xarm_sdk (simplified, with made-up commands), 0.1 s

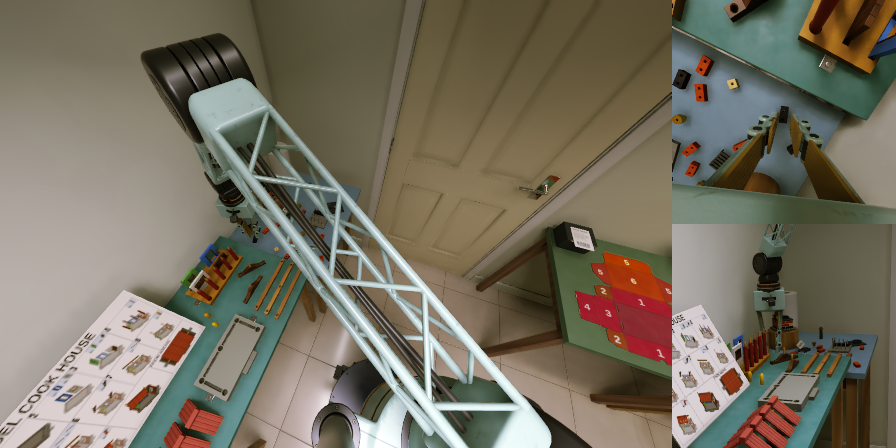R 449 791 53, 0 0 -100, -30 95 0, 25. Camera 47 235 944, 53 20 -82, 35 -94 0
arm.set_servo_cartesian([448.9, 790.7, 53.1, 179.9, -0.1, -162.4])
arm.set_gripper_position(122)

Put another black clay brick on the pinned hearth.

arm.set_servo_cartesian([450.3, 789.9, 41.0, 179.9, -0.2, -162.4])
